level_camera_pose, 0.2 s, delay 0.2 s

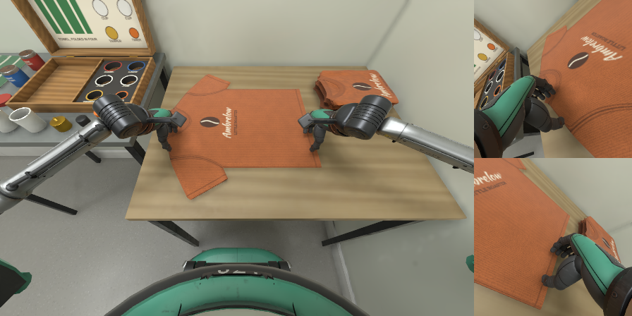R 225 436 342, 1 100 0, -1 0 100, 55, tips 15 12 124, 21 82 125, 4 83 125, -12 83 122, -28 85 109. L -203 434 343, 0 100 0, 0 0 -100, 56, tips 15 -11 124, 21 -82 125, 4 -82 125, -12 -83 122, -27 -85 109. Base. Head 0 50. Camera 470, 0 85 53, 100 0 0
R556609336501600500499500600055t500500500i500500500m500500500r500500500l500500500 L449608336500600500500500400056t500500500i500500500m500500500r500500500l500500500 B500500500 E500500

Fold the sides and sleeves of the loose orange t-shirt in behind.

R557613336501600500499500600055l500501500 L451612335500600500500500400056m500499500r500499500
